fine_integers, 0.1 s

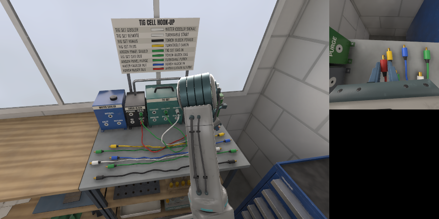R 547 -287 65, 5 -50 -86, -100 -10 0, 17. Base. Head -11 37. Camera 10 134 654, 79 -15 -60, -18 -98 0
54718,-28685,6530,20258,-18404,5494,1718,0,0,0,-1848,6407

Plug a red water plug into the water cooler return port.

51604,-25809,11284,21069,-17634,5658,22,2,1,-1,-1842,6412
